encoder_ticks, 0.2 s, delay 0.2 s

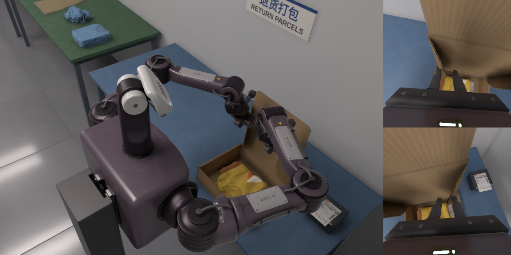R joints 91 23 -91 86 -79 -31 160, 630 -84 1102, 55 -9 -83, -16 -99 0, 26. L joints 94 28 -94 89 -72 -28 152, 637 101 1104, 56 5 -83, 8 -100 0, 27. Torso joints 845. Base. Camera -192 -499 2042, 46 54 -70, 78 -62 4
3087,2308,1017,3028,1155,1691,3864,26,3114,2361,977,3056,1225,1732,3783,27,845,0,0,2048

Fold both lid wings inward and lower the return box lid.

3087,2306,1017,3013,1165,1694,3847,26,3114,2355,978,3039,1233,1736,3768,27,845,-5,0,2048
